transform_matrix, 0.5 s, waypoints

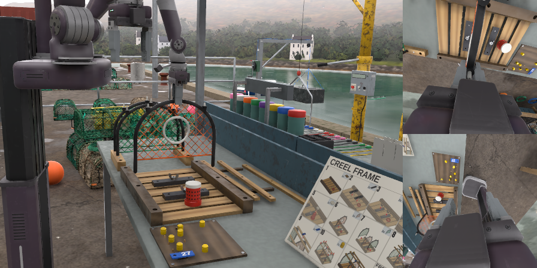R 233 -408 561, 0 0 -100, -87 -50 0, 74. L 400 178 371, -1 1 -100, 23 -97 -1, 20. Base. Camera 258 -1454 591, 14 97 -21, 99 -14 2
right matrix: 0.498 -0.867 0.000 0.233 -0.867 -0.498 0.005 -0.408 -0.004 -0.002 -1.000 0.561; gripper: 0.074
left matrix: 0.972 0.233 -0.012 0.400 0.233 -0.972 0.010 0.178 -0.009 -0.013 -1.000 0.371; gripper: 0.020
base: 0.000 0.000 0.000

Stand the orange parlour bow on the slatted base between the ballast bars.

right matrix: 0.498 -0.867 0.001 0.233 -0.867 -0.498 0.006 -0.409 -0.004 -0.004 -1.000 0.561
left matrix: 0.973 0.230 -0.007 0.411 0.230 -0.973 0.002 0.132 -0.007 -0.003 -1.000 0.352; gripper: 0.000
